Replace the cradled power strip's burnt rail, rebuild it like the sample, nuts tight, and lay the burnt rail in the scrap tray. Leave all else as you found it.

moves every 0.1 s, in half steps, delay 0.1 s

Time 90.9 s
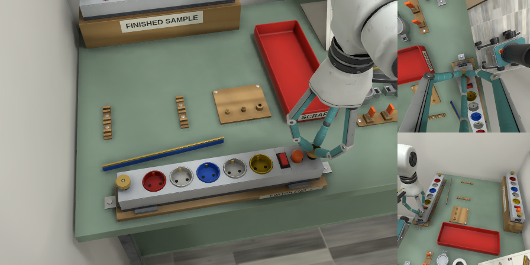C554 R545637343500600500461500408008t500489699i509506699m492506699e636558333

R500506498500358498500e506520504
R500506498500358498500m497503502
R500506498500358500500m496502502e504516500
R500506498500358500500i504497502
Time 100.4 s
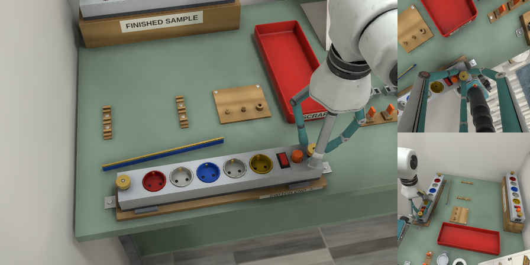C554 R545640343500600500564500423031t500478700i519511700m481511700e636561333

R498498498t500504500i497498500m503499500
R498498498500498500500t500506500i493496500m508496500
Rt500506500i495497500m505498500
R498498498500500500500t500506500i495497500m505497500
R498494498t500504499i496498499m504498499
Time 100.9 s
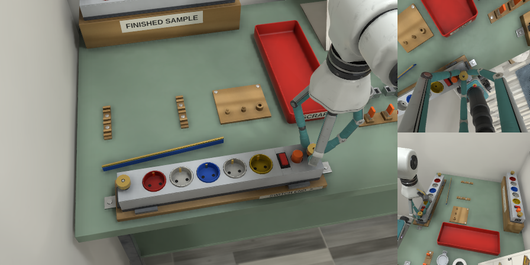C554 R545640343500600500565500424021t500483700i514509700m486508700e636561333

R498490498t500508497i489494496m510493496
Rt500513495i483490493m517490493
Rt500514495i482488492m518489492
hold
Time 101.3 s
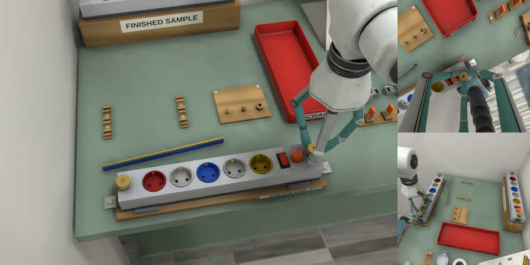C554 R545639343500600500564500423018t500485699i513509700m487508699e636561333

hold
R498484498
R498470500500506500500m516489493
R496464504500528500500
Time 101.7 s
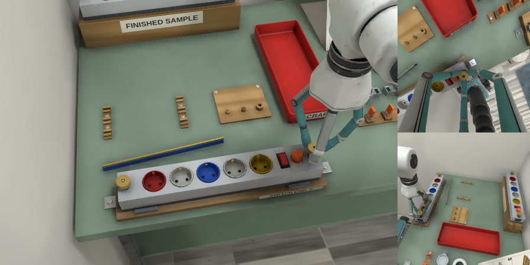C554 R545638343500600500564500423017t500485699i513508699m488508699e636561333

R493468510500556500500e494480498
R487478521500592500500e490480501
R483486527500620500500e486480503
R480492531500636500500e484482505
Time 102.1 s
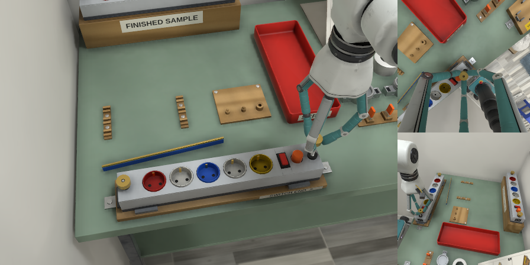C554 R544633346500600500533500405017t500485699i513508699m487508699e634556333

R482496531500642500500e482482505
R482498533500644500500e480486507
R482500533500644500500e476484507
R480506533502646500500e478490509
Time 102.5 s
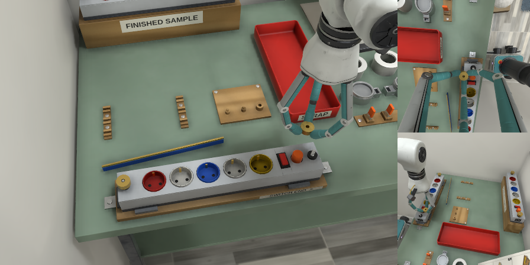C554 R541633351500600500462500408017t500485699i513508699m487508699e631554334

R480514533502646500500e478490509
R480524533502644500500e477496511
R482540531500642500500e477502513
R486574529500624500500e477522519
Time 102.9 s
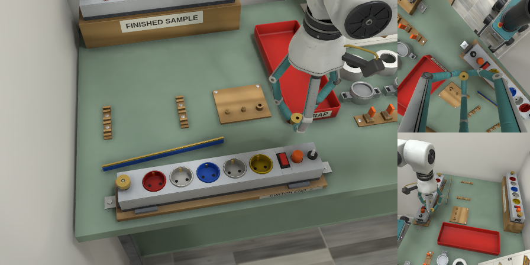C554 R538636357500600500402500478017t500485699i513508699m487508699e625551337

R487602523500602502500
R493594512502564502500
R496564504
R498536498502510500500
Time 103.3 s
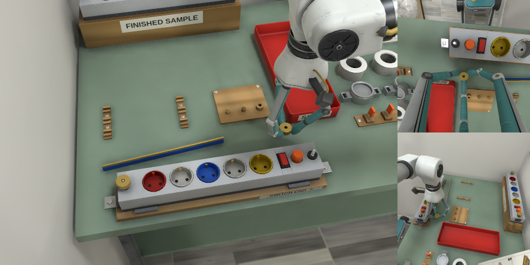C554 R536650361500600500405500530017t500485699i513508699m487508699e622556340

R498522496
R498516498
hold
R498500498i484488493
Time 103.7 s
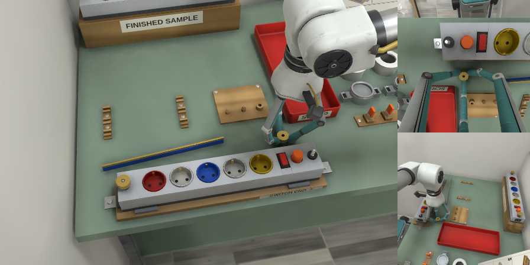C554 R536655361500600500406500534017t500485699i513508699m487508699e622559341

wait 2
Rt500507498i492494497m508494497
R500498498500498500500t500501500i500501500m500500501
R500498498500500500500t500499500i501501500m499501500
Rt500498500i501501500m499501500
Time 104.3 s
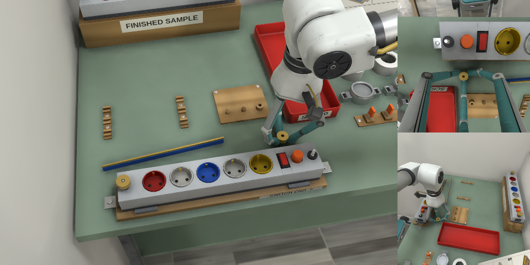C554 R536655362500600500406500534019t500484700i513509699m487508700e622559341

Rt500498500i501500500m499501499
R498494498t500497500i502501500m498501500
R498482498t500496500i504502500m496502500e502488496
R498466498i504501500
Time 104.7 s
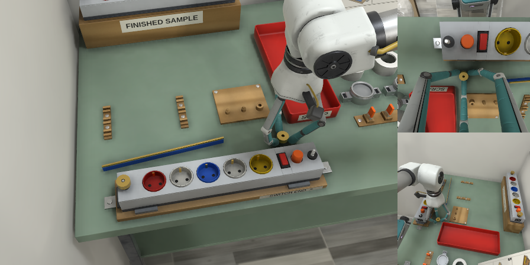C554 R536655362500600500406500534025t500481700i516510700m484510699e622558341

R498450496
R496440494500504500500m499500500
R475424487500518500500
R451416477500536500500
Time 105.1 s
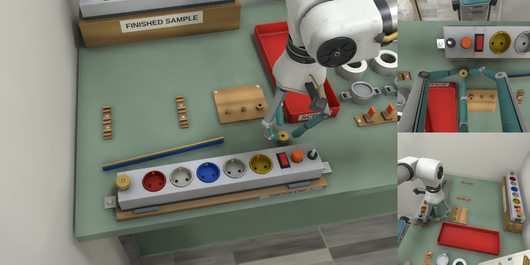C554 R536649361500600500406500535031t500478700i519511700m482511700e622555339

R420426460500560500500e432446508
R395448451500578500500e408442511
R383468444500588500500
R379484442498590500500
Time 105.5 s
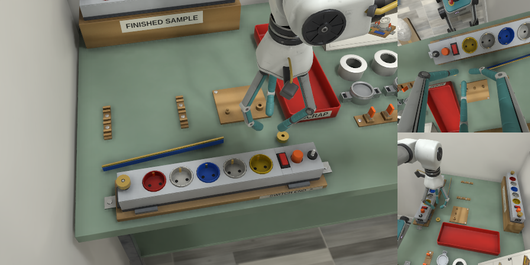C554 R524637357500600501420500561031t500478700i519511700m481511700e613546340

R379490442500592500500
R379492442500594502500e382466500
R377492442500594502500e377462491
R377492442500594502500
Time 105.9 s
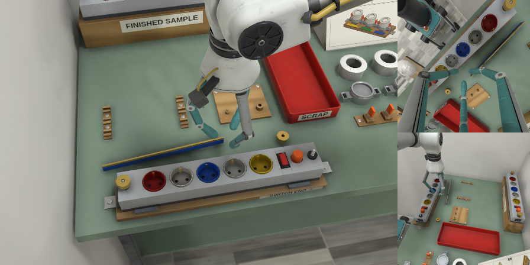C554 R504635347501600500463500593031t500478700i519511700m481511700e592539342

R379492442500592502500
R379494442500592502500
R379492444500592502500e376476463
R381494444500592502500
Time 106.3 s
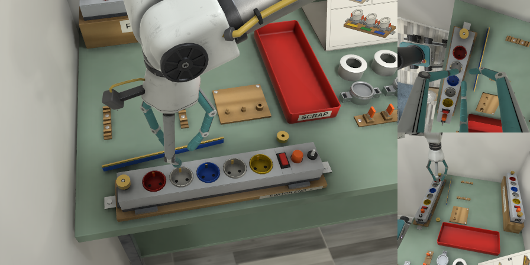C554 R480634337501600500523500597031t500478700i519511700m481511700e565532336

R395500450500580500500
R418506458500566500500
R449508475500542502500
hold
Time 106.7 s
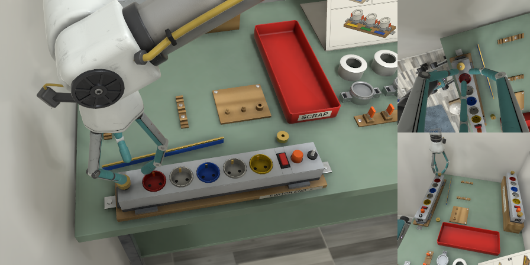C554 R465634329501600500560500580031t500478700i519511700m481511700e551531331

hold
hold
hold
hold
